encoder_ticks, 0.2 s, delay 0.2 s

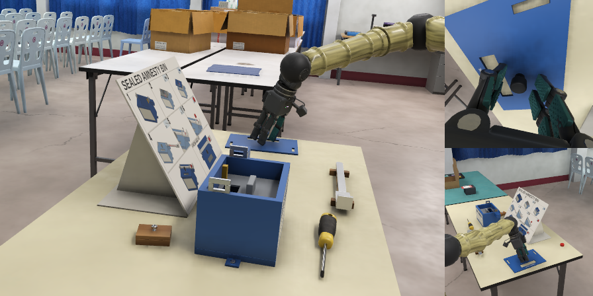R joints 97 71 70 112 -113 -70 -106, 718 -457 33, 31 -15 -94, 45 89 0, 50. Torso joints 565. Camera 600 936 425, 16 -94 -30, -98 -19 7
3147,2856,2847,3328,758,1253,842,50,565

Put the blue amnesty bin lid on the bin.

3147,2856,2846,3327,759,1254,842,11,565
